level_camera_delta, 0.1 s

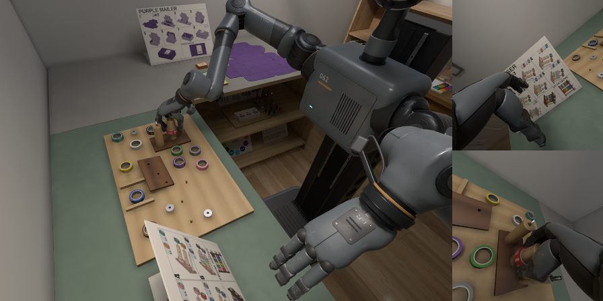R -179 586 695, 1 100 8, -100 1 8, 37, tips 16 19 123, 26 73 125, 6 71 124, -13 42 57. L 158 391 151, 0 100 0, 90 0 44, 96, tips 17 13 122, 29 -106 123, 6 -107 125, -18 -107 121. Base. Camera 660, 4 71 70, 100 -5 0

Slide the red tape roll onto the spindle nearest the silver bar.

R500515501500500500485t501512498i500494499m500493498r500499500 L500500500 B500500500
